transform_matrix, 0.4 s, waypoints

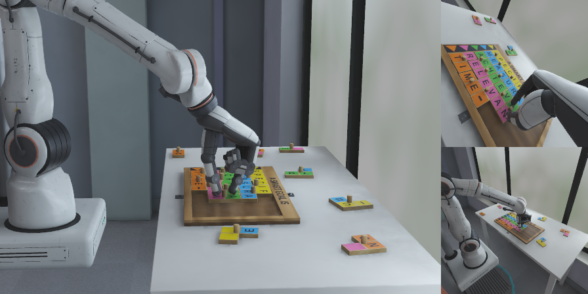R 480 -50 41, -7 -4 -100, 90 44 -7, 8, tips 22 46 177, 22 87 178, 9 63 101, -14 56 89, -31 57 80. Base. Camera 384 -1474 448, 6 97 -22, 100 -6 0
matrix: -0.439 0.896 -0.065 0.480 0.899 0.438 -0.035 -0.050 -0.003 -0.074 -0.997 0.041; gripper: 0.008; thumb: 0.022 0.046 0.177; index: 0.022 0.087 0.178; middle: 0.009 0.063 0.101; ring: -0.014 0.056 0.089; little: -0.031 0.057 0.080
base: 0.000 0.000 0.000

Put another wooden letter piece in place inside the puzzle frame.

matrix: -0.439 0.896 -0.065 0.479 0.898 0.438 -0.035 -0.046 -0.003 -0.074 -0.997 0.069; thumb: 0.022 0.045 0.177; index: 0.022 0.086 0.178; middle: 0.009 0.063 0.103; ring: -0.014 0.057 0.093; little: -0.030 0.057 0.083
